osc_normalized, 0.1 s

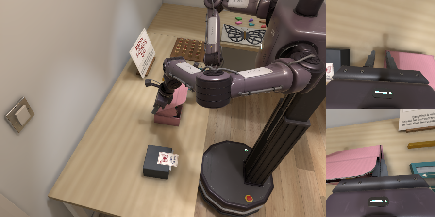R 463 -93 96, 81 1 -58, -2 -100 -5, 1. L 554 139 144, 36 1 -93, 3 -100 0, 31. Base. Camera 390 850 939, 12 -67 -74, -98 -20 2

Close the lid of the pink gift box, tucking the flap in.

[0.000, 0.000, 0.000, 0.000, 0.000, 0.000, 1.00, 0.072, -0.110, -0.047, 0.005, 0.037, 0.001, 0.17, 0.000, 0.000, 0.000]
